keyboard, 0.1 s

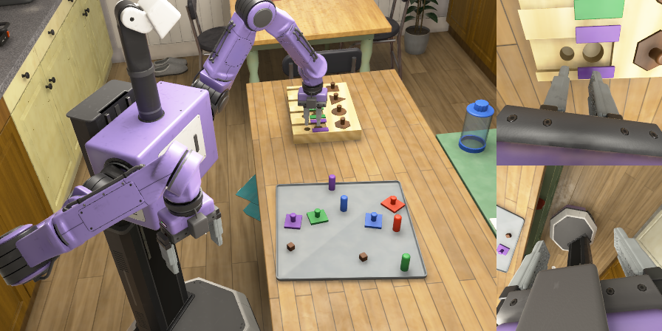R -163 742 678, 0 100 0, -77 0 -63, 94. L 146 1000 1487, 0 100 0, 98 0 -21, 30. Base. Camera 1082, -5 62 78, 100 8 0

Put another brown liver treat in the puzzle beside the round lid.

L> a3 s23 e2
